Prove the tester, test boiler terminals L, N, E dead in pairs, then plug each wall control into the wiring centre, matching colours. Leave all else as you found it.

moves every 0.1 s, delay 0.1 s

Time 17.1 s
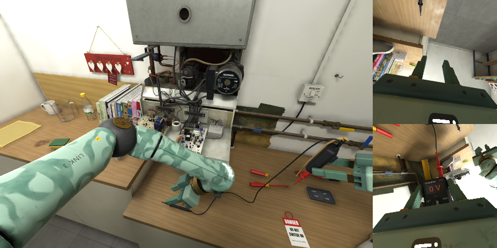C534 R599594333436547560428489431062e634561228 L486630331432571519473500404041e460557322 E516534

R498498499
hold
hold
hold
hold
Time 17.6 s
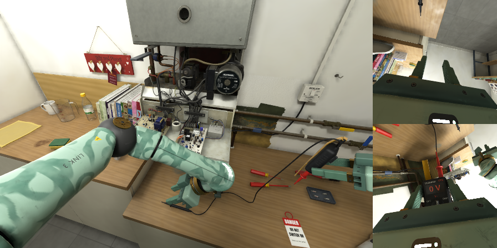C534 R598594333435547560428489431062e634561228 L486630331432571519473500404041e460557322 E516534

hold
hold
hold
hold
hold
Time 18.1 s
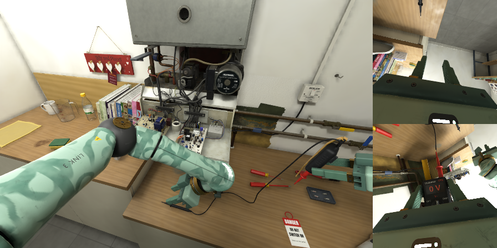C534 R598594333435547560428489431062e634561228 L486630331432571519473500404041e459557322 E516534

hold
R500502500 L500502500
R500507500e500510499 L500507500e504500501
R500513499e500519499 L500514499e508501502
R500518499e500524499 L500519499e508505502
R500522500e500525500 L501522500e508510502
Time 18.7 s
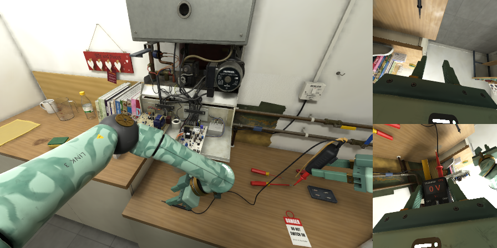C534 R598594333435548560428489431062e633561228 L486631331432571519473500404041e461554322 E516534

R499525500e500527500 L500525500e508515502
R499524500e500527500 L500525499e506516502
R500521500e501524500 L500521500e505515502
R500520499e501522500 L500520499e504515503
R500519499e501522499 L500520499e504515503
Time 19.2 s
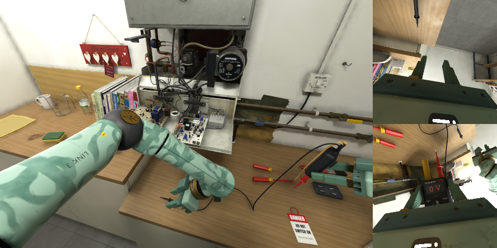C534 R598596331435548560428489431062e633563226 L485632329432571519473500404041e464550321 E516534

R500518500e501522500 L500520499e504515503
R500519500e501522500 L500519500e504515503
R500519500e502521500 L500518500e503514504
R499520499e502522499 L500520500e504516504
R499521499e502524499 L500522500e504517504
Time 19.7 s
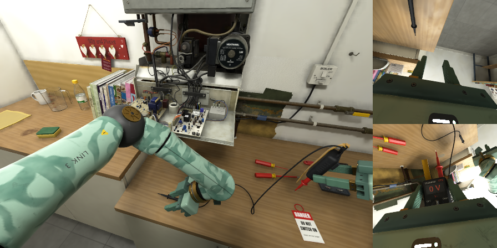C534 R597596328436547560428489431062e633564223 L485632326432571519473500404041e466547320 E516534

R500522499e501525499 L500523499e505518504
R500520500e501523500 L500520499e505515504
R500519499e502521500 L500519499e505514504
R499518499e502521499 L500519500e505513504
R499515500e502521499 L500516500e505511504
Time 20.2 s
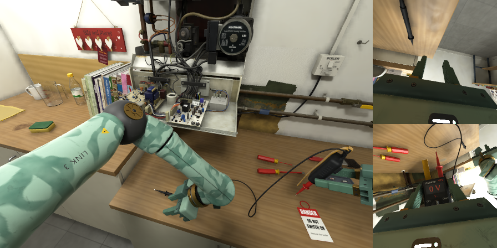C534 R596596325436548560428489431062e633564220 L484632323432571519473500404041e468544319 E516534

R500509500e502517499 L500510500e505505503
R500504499e501510499 L500505499e505500501
R500500498 Le504497499
hold
hold
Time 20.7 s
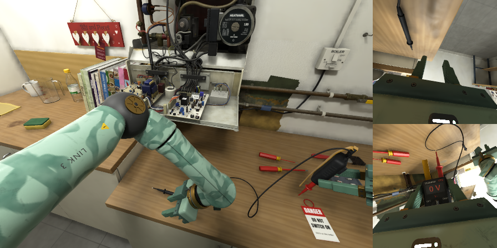C534 R596593323436547560428489431062e633565217 L483629321432571519473500404041e470540318 E516534

R499500500
hold
hold
hold
hold
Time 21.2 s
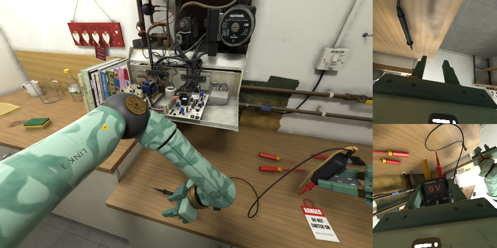C534 R595593323435548560428489431062e633565218 L483630321432570519473500404041e470540318 E516534

hold
hold
L499503515501501499497e489512504
L498507530e481523507
L497511536500501500500e483527505
L498513535e487529502
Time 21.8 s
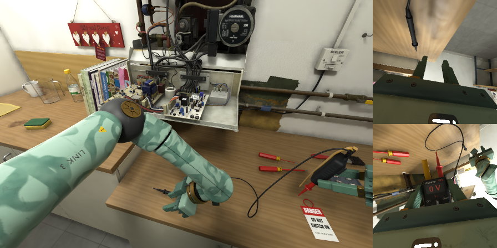C534 R595593323435547560428489431062e633565218 L483631327432571520473501404038e466545319 E516534

L499515533e491528499
L498516530501502500500
L499511519
L500504507
hold
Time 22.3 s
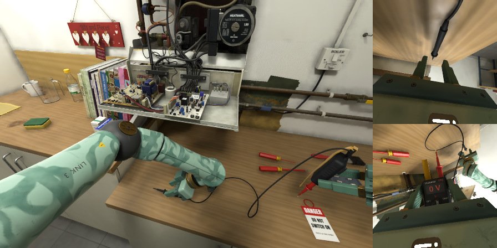C534 R595593323436548560428489431062e633565217 L483638342432570521471500404038e463557318 E516534

hold
L500505499500499499500
L501511498
L502512498
L501511499500500500500
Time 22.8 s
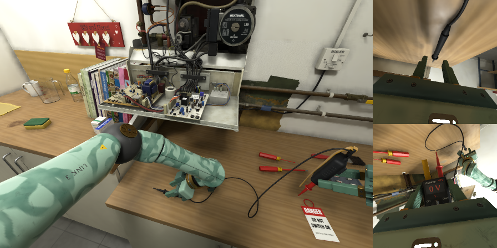C534 R595593323435548560428489431062e633565217 L483640343433571520471501404038e463559318 E516534

L500510499
L500508499
L500504500500500500500
hold
hold
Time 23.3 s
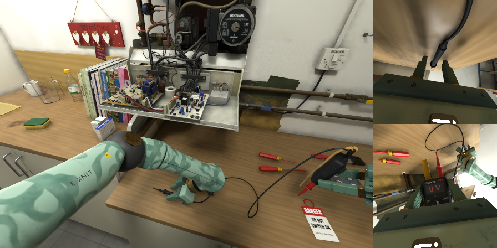C534 R595593323435548560428489431062e633565217 L484645343433571520471500404038e464563317 E516534

L500499499500500500463
hold
hold
hold
hold
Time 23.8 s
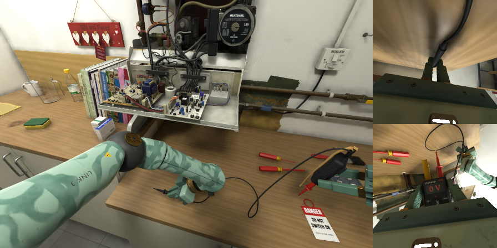C534 R595593323435548560428489431062e633565217 L484645342432571520472500404011e465563317 E516534

hold
R509491496 L500490500
R518482493 L500479500500501499500
R521478491 L501472498500505494500
R521479490501501501500 L502470495501510488500
R520479491 L503470493501516481500
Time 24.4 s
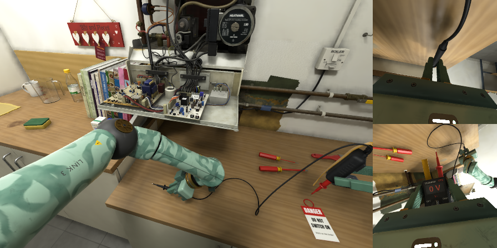C534 R603586320436547560428489431062e634562215 L484636342438575524466503406011e460556319 E516534

R520479491 L505471492500521476500
R520479491 L507474492499523474500
R520479491 L508475494498524473500
R521480491 L510476498498525472500
R521479492 L511478501499526471500
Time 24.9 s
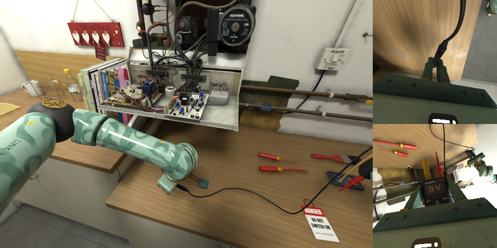C534 R614576315436546561428489432062e635556211 L488622338491592537437524426011e429546322 E516534

R521479492 L511481503498526471500
R520480492 L511482504498525473500
R512488494 L507488503499516483500
hold
L500500501500501499500
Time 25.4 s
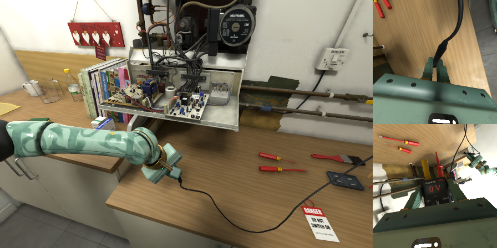C534 R623567312436547561428489432062e636553211 L494613338541587528428550451011e401551311 E516534

hold
hold
hold
hold
hold
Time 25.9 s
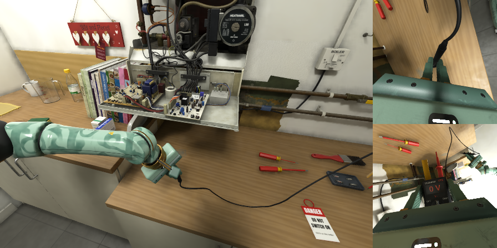C534 R623567312436547561428489432062e636553210 L493613339542587528428550451011e400551310 E516534

hold
hold
hold
hold
hold
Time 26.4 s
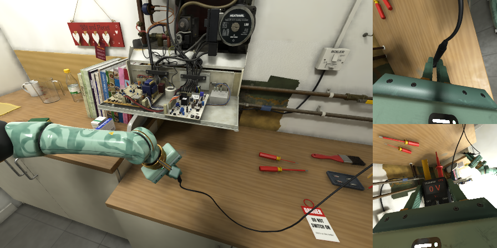C534 R623567312436547561428489432062e636553210 L493613339541587528428550451011e400551310 E516534

hold
B500498500
B501492500
B501484500
B502475500
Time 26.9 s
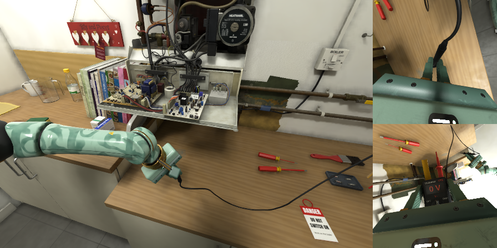C534 R623567312436547561428489432062e636553210 L494613338542587527428550451011e400551311 E516534

B503466501
B504458501
B504453501
B505449500
B505446501
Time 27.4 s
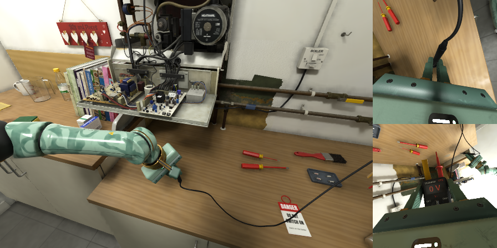C534 R623567312436547561428489432062e633553211 L493613338541587527428550451011e398551311 E516534

B505444501
B505444501
B505445500
B505449501
B505453501
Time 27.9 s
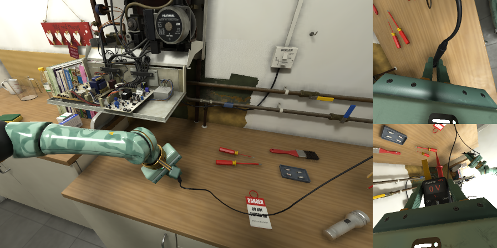C534 R623567312436547561428489432062e633553211 L493613339541587528428550451011e397551311 E516534

B504460501
B503466500
B502474500
B501483500
B501492500
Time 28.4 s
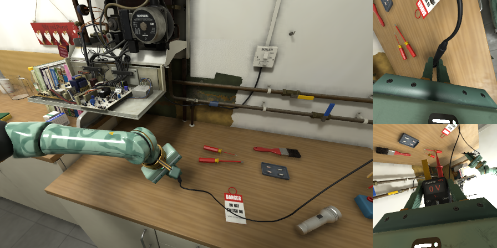C534 R623567312436546561428489432062e634553211 L493613339541587528428550451011e399551311 E516534

B501495500
B501489500
B501480500
B502470500
B504462500
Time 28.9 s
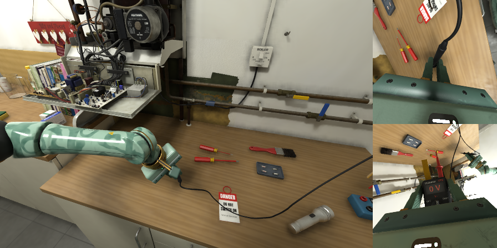C534 R623567312436547561428489432062e635553211 L493613339542587527428550451011e399551311 E516534

B505455501
B505451501
B505447500
B505445500
B505444500
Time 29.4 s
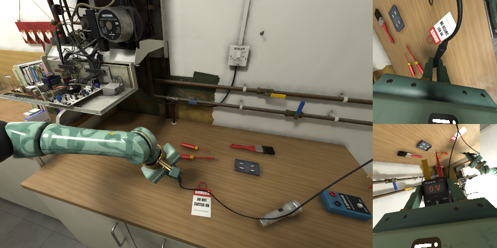C534 R623567312436547561428489432062e633553211 L493613339541587527428550451011e398551311 E516534

B505445500
B505448500
B504452500
B504458500
B503466500
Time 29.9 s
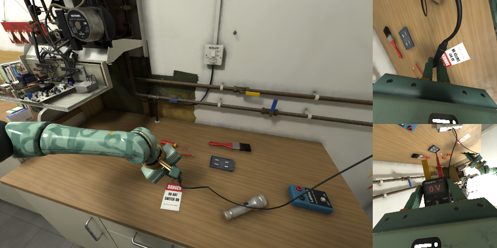C534 R623567312436547561428489432062e633553211 L493613339541587528428550451011e398551311 E516534

B502474500
B501483500
B501492500
B501495500
B501490500
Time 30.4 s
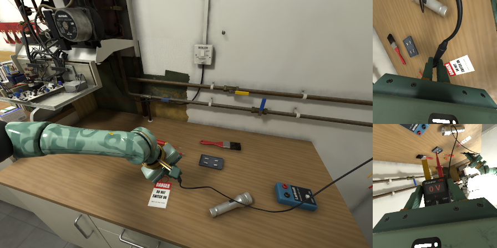C534 R623567312436546561428489432062e635553211 L493613339541587528428550451011e400551311 E516534

B502480501
B503470501
B503463500
B503457500
B504452500
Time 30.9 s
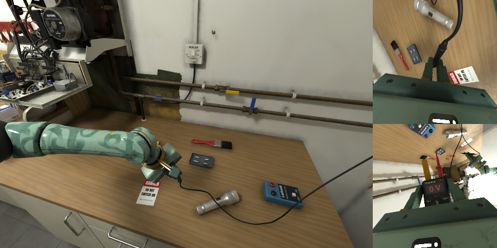C534 R623567312436547561428489432062e633553211 L493613338541587527428550451011e398551311 E516534

B505446500
B505445500
B505443500
B505445500
B505447501
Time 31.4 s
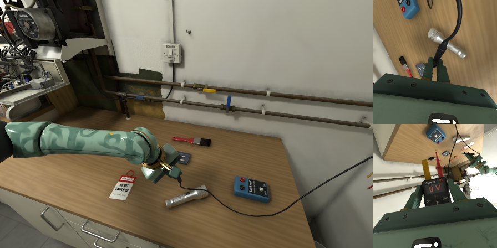C534 R623567312436547561428489432062e633553211 L493613338541587527428550451011e397551311 E516534

B504452501
B504456500
B503463500
B502471500
B502479500
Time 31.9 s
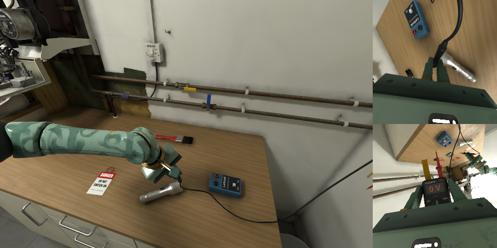C534 R623567312436546561428489432062e634553211 L493613339541587528428550451011e398551311 E516534

B501488500
hold
hold
hold
hold
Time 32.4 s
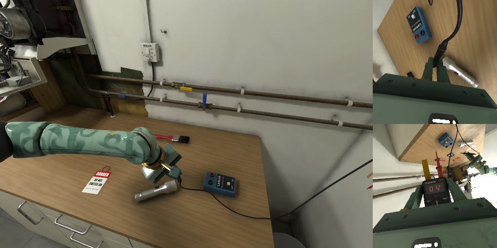C534 R623567312436547561428489432062e636553210 L493613339541587528428550451011e401551310 E516534

hold
hold
hold
hold
hold
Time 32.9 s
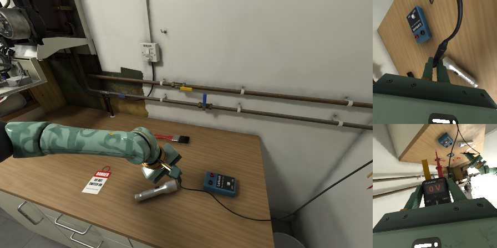C534 R623567312436547561428489432062e636553210 L493613339541587528428550451011e401551310 E516534

hold
hold
hold
L522500504507504497500
L545501509514507495500
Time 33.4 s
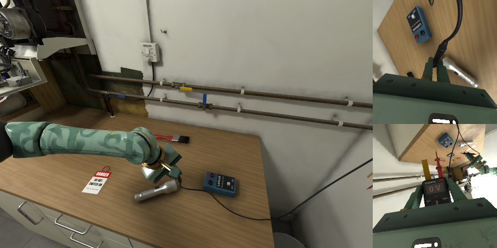C534 R623567312436547561428489432062e636553210 L494613339542586528428551452011e401551311 E516534

L555502510516508493500
L554501510516508492500
L551503508515507491500
L548505507513506490500
L545507507511505490500
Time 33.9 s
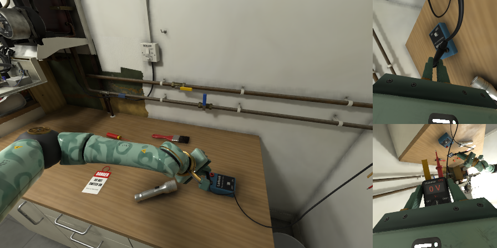C534 R623567312436547561428489432062e636553210 L522615344558570543431570479011e418561317 E516534

L543508507510505490500
L542508506509504490500
L540508505508504490500
L525505503
L508501500502501497500
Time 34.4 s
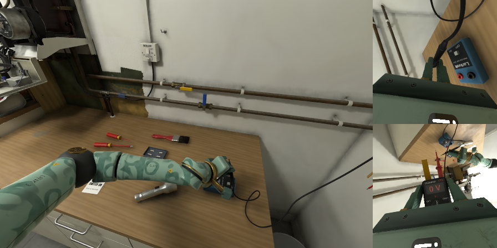C534 R623567312436547561428489432062e636553210 L545619347572551547443582496011e433575315 E516534

hold
hold
L500500500
hold
hold
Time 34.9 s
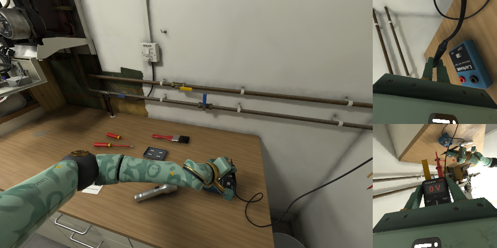C534 R623567312436547561428489432062e636553210 L545619348573550547445583497011e434577314 E516534

hold
hold
hold
hold
hold
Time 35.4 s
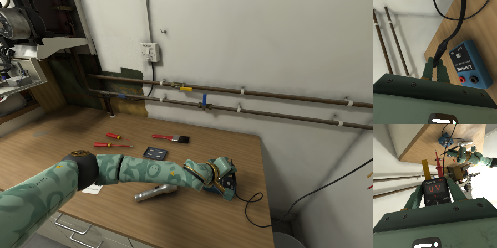C534 R623567312436547561428489432062e636553210 L545619348573550547445583497011e434577314 E516534

hold
hold
L499511499
L498522499500499501500
L498525499
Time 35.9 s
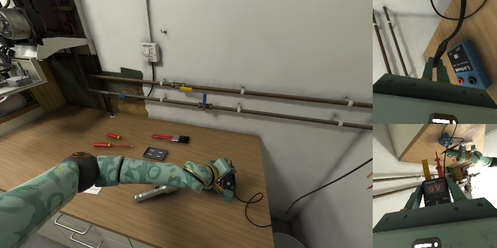C534 R623567312436547561428489432062e636553210 L545623348573550547445583497011e435578314 E516534

L498522499
L498519498
L498515498
L498513498
L497514498
